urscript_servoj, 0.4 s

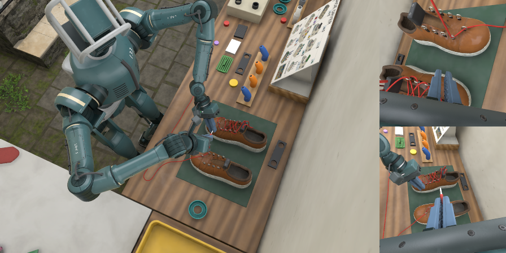R joints 109 49 -95 99 -64 54 -48, 523 -101 328, 30 63 -72, 93 -3 36, 4. L joints 119 15 -144 114 -149 28 51, 491 33 112, 53 -36 -77, -84 -9 -54, 8. Torso joints 399. Base. Camera 676 -530 1392, -20 38 -90, 90 43 -2
servoj([1.8959, 0.8538, -1.6596, 1.7344, -1.1245, 0.9483, -0.8405]) # right
rq_move(247) # right
servoj([2.0693, 0.2535, -2.5095, 1.9931, -2.5955, 0.4946, 0.8978]) # left
rq_move(237) # left
set_torso([0.399])
set_base([0.000, 0.000, 0.0000])

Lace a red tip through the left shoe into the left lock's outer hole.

servoj([2.0174, 0.9439, -1.5668, 1.7002, -1.0819, 1.0011, -0.9096]) # right
rq_move(255) # right
servoj([2.0666, 0.2536, -2.5092, 1.9917, -2.5975, 0.4950, 0.8985]) # left
rq_move(234) # left
set_base([0.000, 0.000, 0.0001])
